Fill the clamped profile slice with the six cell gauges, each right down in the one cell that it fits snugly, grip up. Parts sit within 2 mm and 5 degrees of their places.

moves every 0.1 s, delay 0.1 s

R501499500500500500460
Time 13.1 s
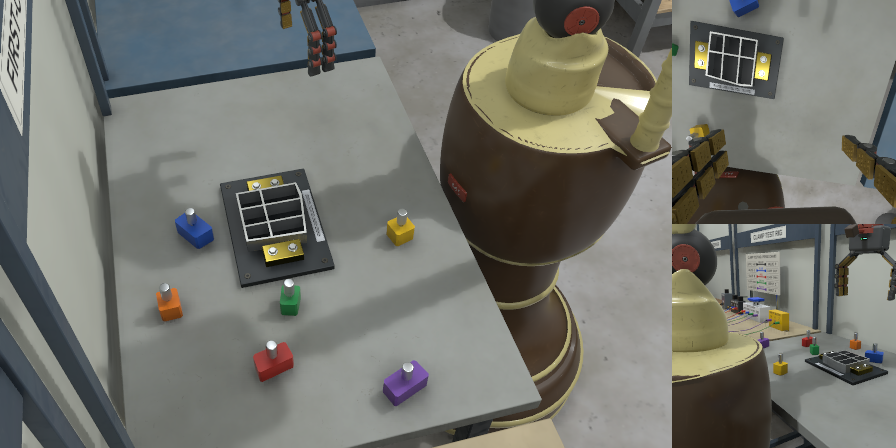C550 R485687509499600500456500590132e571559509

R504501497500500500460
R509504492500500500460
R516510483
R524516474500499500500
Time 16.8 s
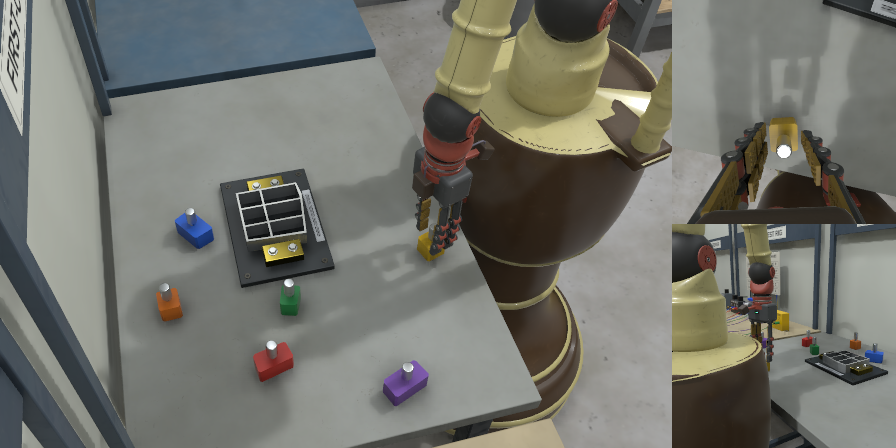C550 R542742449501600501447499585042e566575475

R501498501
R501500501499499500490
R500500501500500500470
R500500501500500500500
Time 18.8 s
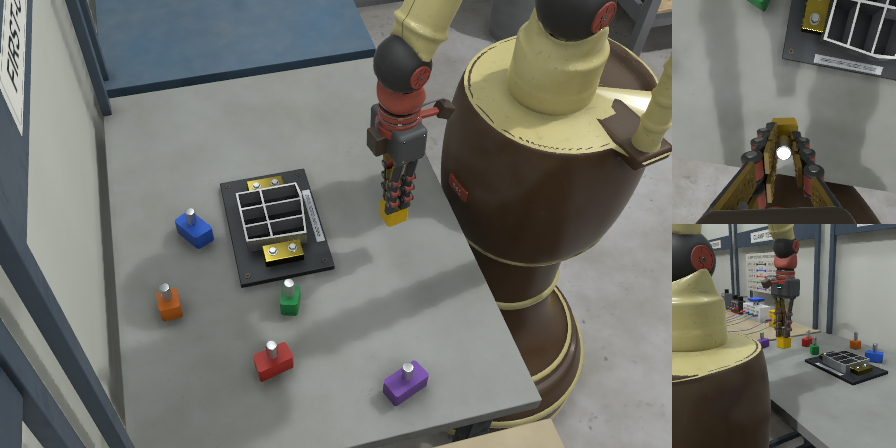C550 R516720453502600500457501590016e566567487

R437498512501508502500
R437498512501508502500
R437498512501507501500
R436499512500507501500
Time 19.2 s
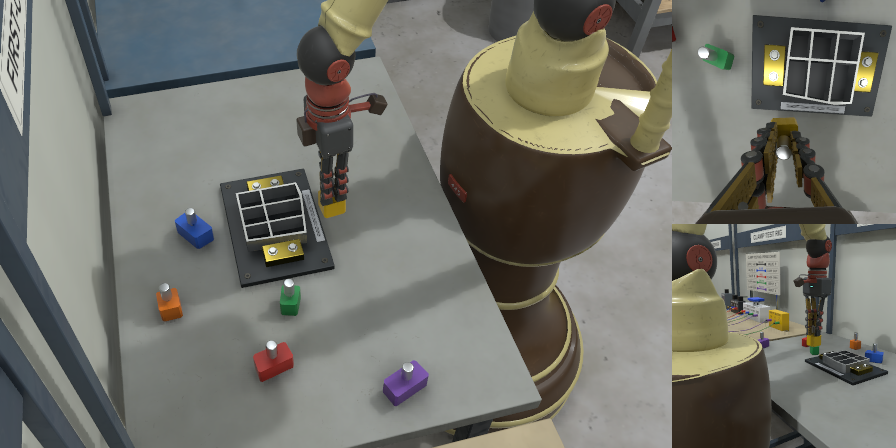C550 R490720457502600500467500594016e551572487

R437502512500507501500
R441507511500505501500
R450512509
R467516506500501502500
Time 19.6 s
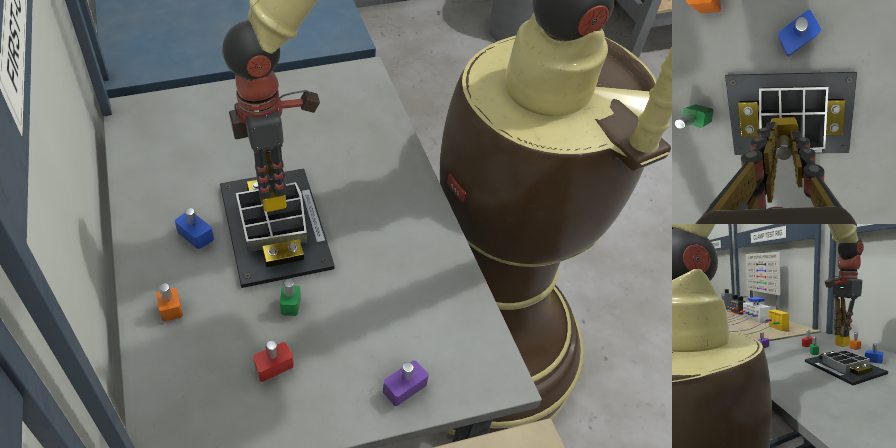C550 R465723461502600500474500597016e535581487

R483516504
R496510502
R500503501
hold
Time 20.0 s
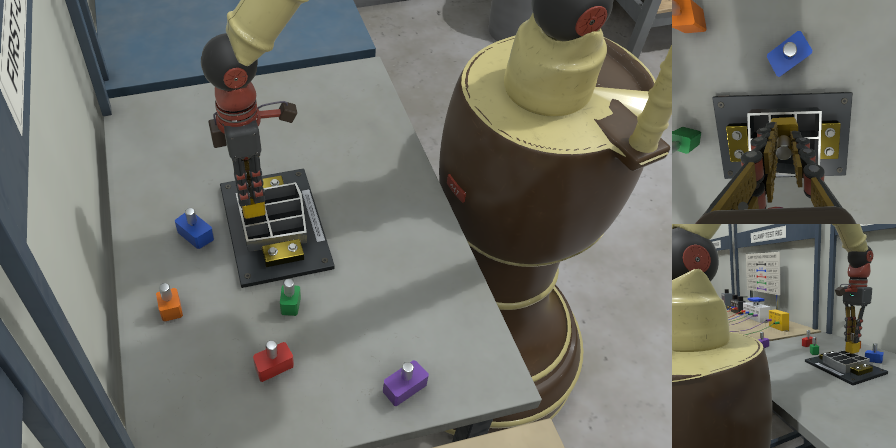C550 R461728462501600500474500597016e531584486

hold
R500504500
R500509499500501500500
R501510500
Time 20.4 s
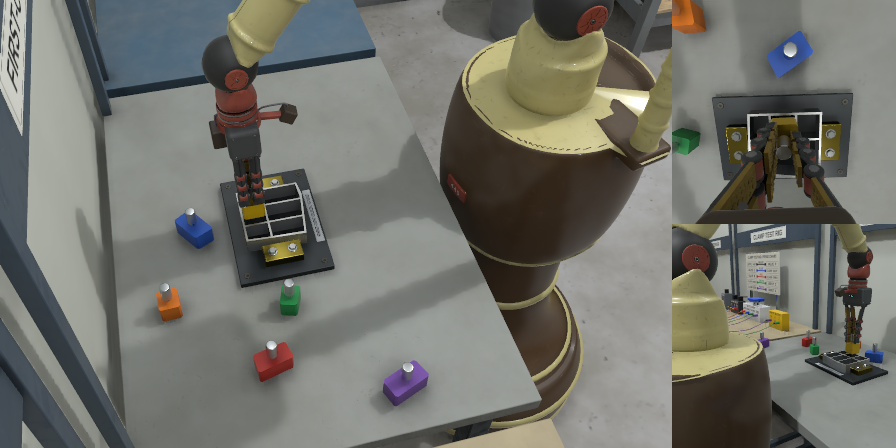C550 R461730462501600500475500597016e530586486

R501508500
R501510501500500500500
R501514501
R501516501
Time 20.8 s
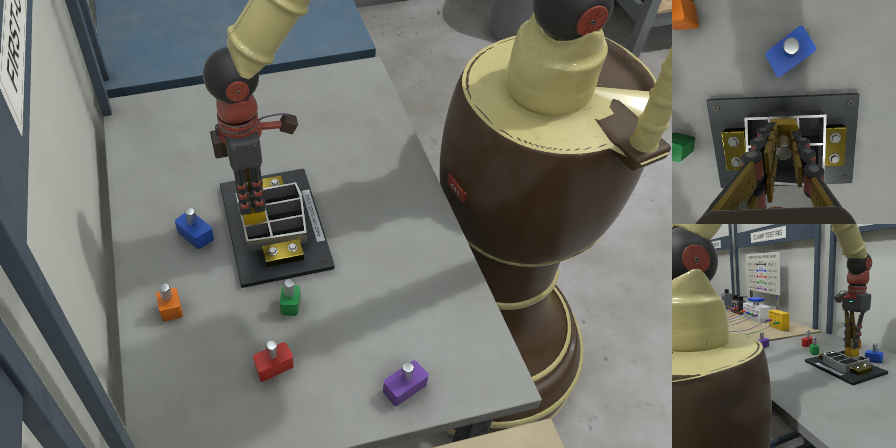C550 R461735462501600501475500597016e527589485

R501514501
R501507500
R501501500
hold
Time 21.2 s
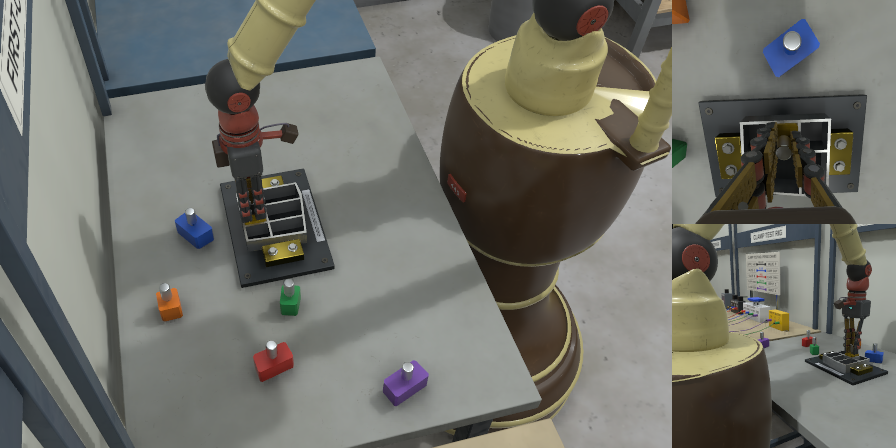C550 R461739462501600500475500597016e526591484

hold
R501501501500500500510
hold
hold
hold
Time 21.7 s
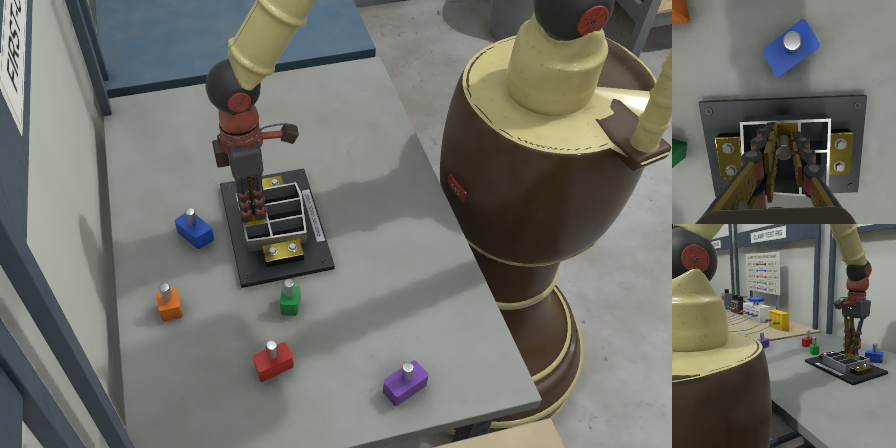C550 R461739462501600500475500597017e526591484

hold
R501502500
R501497500
R501488500
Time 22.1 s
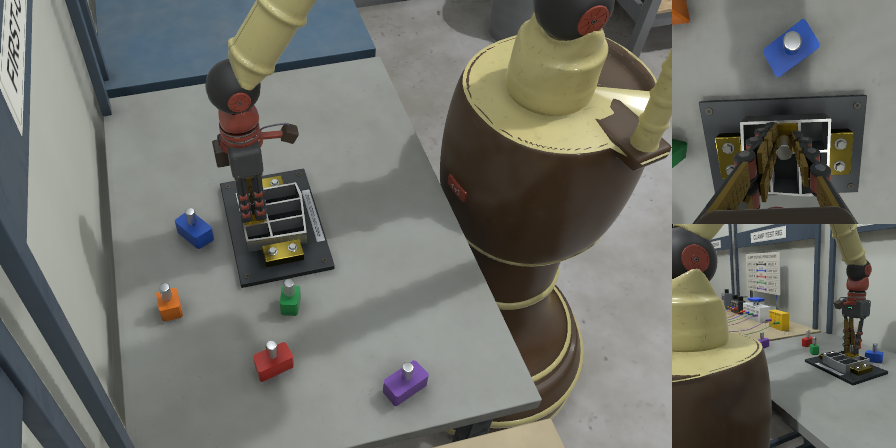C550 R461739462501600501475500597025e526591484

R499475498500499500518
R495462493
R487464481500497500500
R474476464500493500500
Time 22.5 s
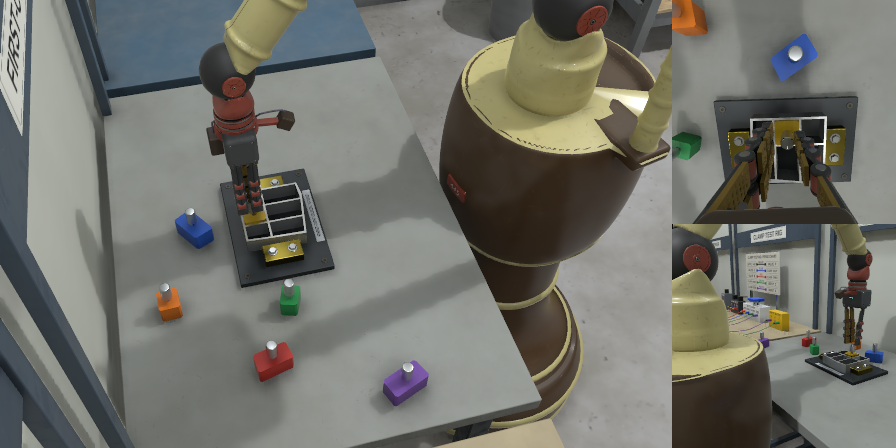C550 R458726458500600500473500596028e530585484

R466491453500490499500
R462498448500489500500
R463500449499489500500
R465500451499489501500
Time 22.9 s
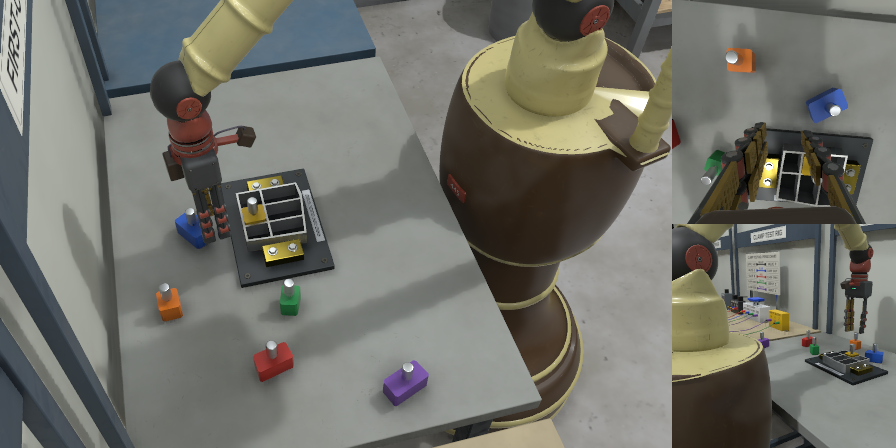C550 R442724437501600501459500591044e521596473

R467503454499490501500
R469508457499491501500
R476513467499494501500
R485515480499497501500
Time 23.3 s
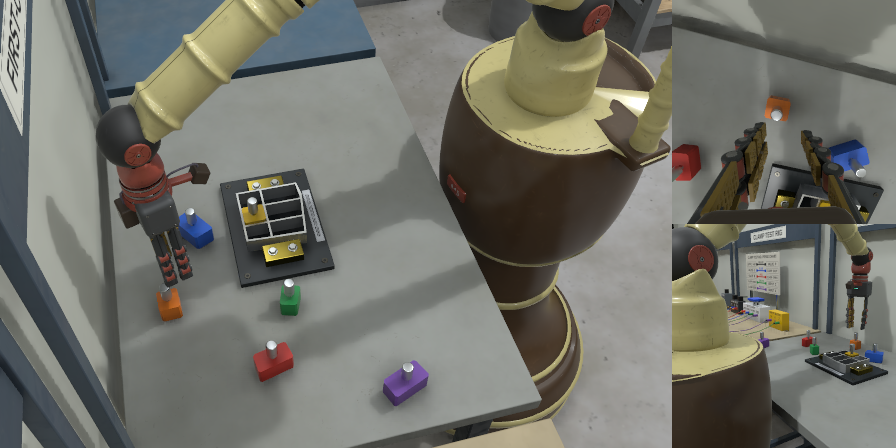C550 R430728419501600501448500585044e513612463

R494511492
R499504500
hold
hold
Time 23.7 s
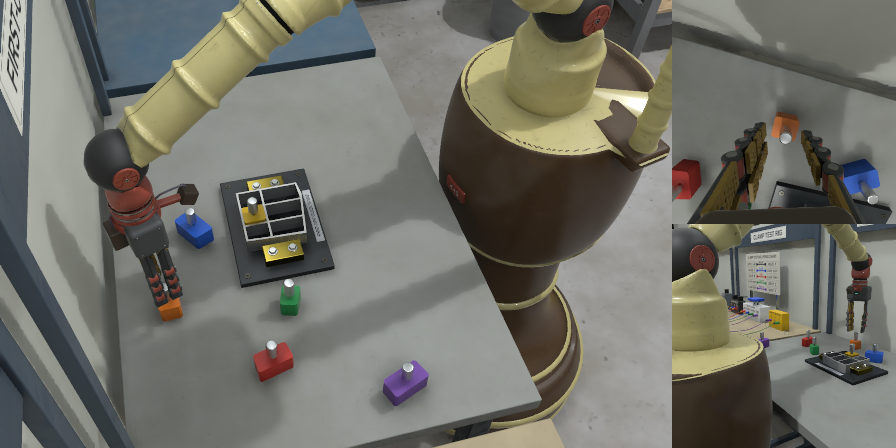C550 R428731417501600501447500585044e511615461

hold
R500505501499500501500
R499511502
R500517503
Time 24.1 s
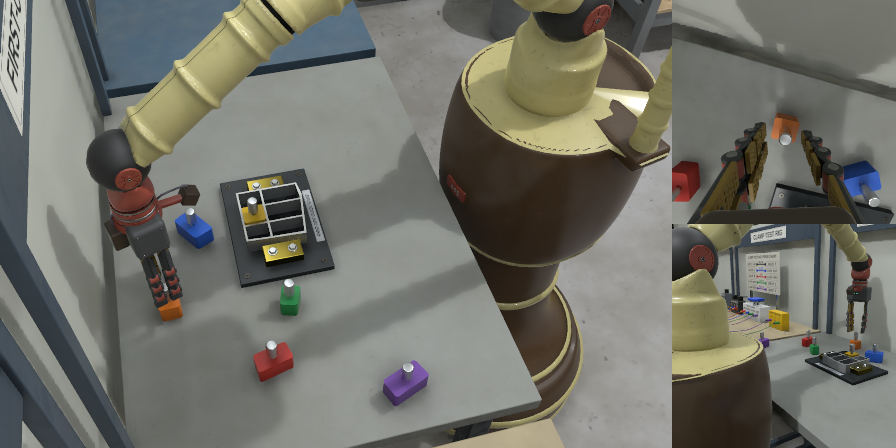C550 R428734417500600500447500585044e511616461

R500519502499500500486
R501517501
R501511501
R501504501500500501500
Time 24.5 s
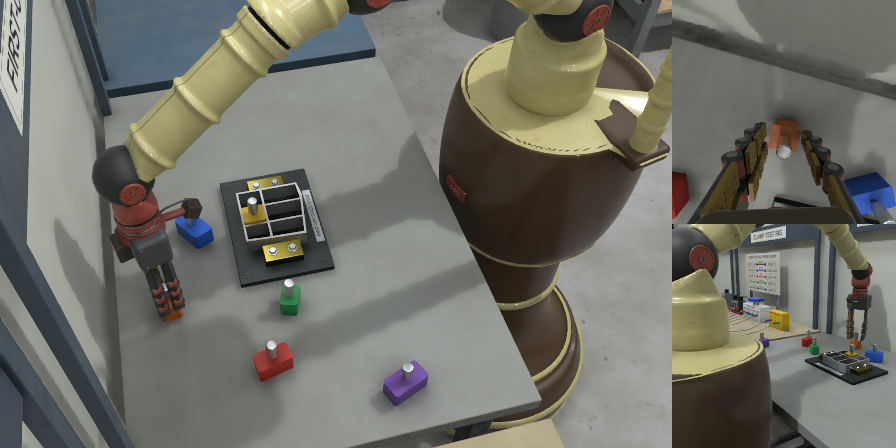C550 R427741417500600499447501585044e509620461

hold
hold
R501500502500500500467
hold
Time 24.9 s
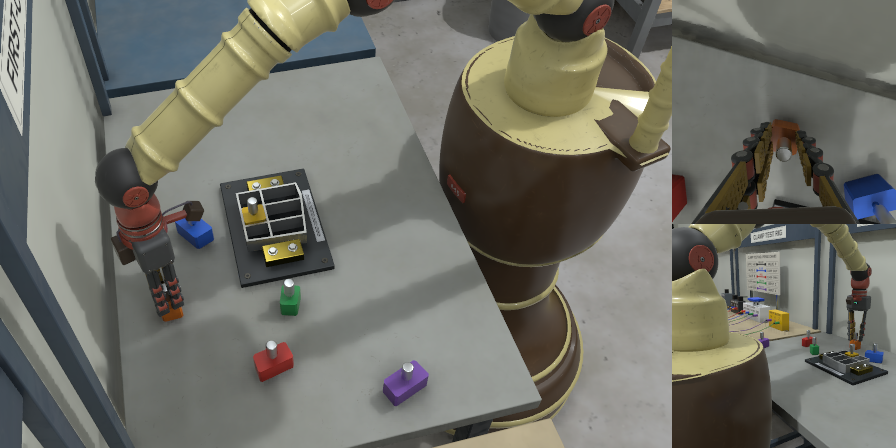C550 R427741417499600500447500585027e509620461

hold
hold
hold
hold
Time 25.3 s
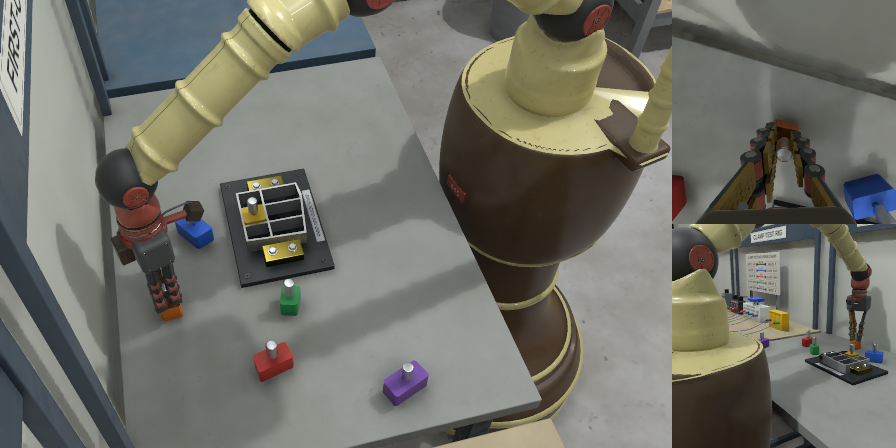C550 R428742417499600500447500585016e509620461

hold
hold
hold
hold
R501489501
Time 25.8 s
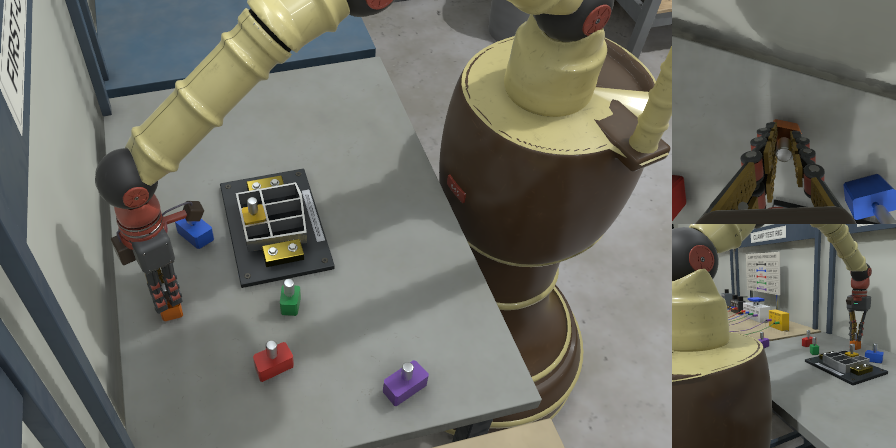C550 R428742417499600500447500585016e509620461

R501478501500502500500
R500461502500509500500
R502451505500517500500
R506449511500525500500
